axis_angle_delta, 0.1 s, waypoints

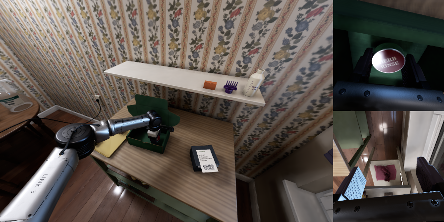R 564 -535 261, 0 0 -100, 0 -100 0, 94. L 636 198 39, 0 -1 -100, -100 4 0, 54. Base. Camera 242 22 634, 73 19 -65, 26 -97 0

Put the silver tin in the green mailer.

right position: 0.0 0.0 -0.1
left position: 0.0 0.0 -1.4; rotation: 0.86 -0.23 0.46 0.6; gripper: 7.0
base: 0.1 0.0 0.0
